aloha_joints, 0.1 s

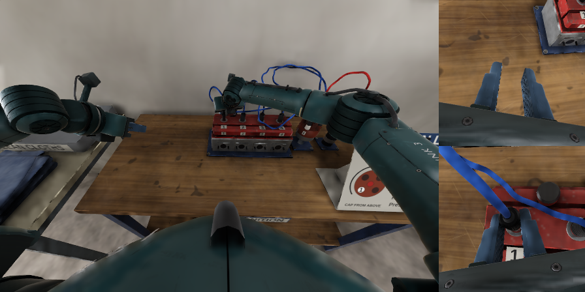R joints 87 10 -96 64 60 -54 51, 676 3 203, 62 16 -77, 26 -97 1, 20. L joints 52 80 -44 137 63 -66 42, 441 263 292, 68 -19 -71, -28 -96 -1, 25. Torso joints 444. Base. Head 2 47. Camera 109 3 572, 69 3 -73, 4 -100 0
[0.899, 1.389, -0.766, 2.386, 1.093, -1.146, 0.728, 0.23, 1.516, 0.167, -1.674, 1.116, 1.041, -0.951, 0.888, 0.18, 0.444, 0.000, 0.000, 0.000, 0.039, 0.812]

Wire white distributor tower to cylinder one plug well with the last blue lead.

[0.899, 1.387, -0.767, 2.383, 1.092, -1.146, 0.726, 0.23, 1.484, 0.158, -1.685, 1.099, 1.007, -0.926, 0.907, 0.00, 0.444, 0.000, 0.000, 0.000, 0.040, 0.812]
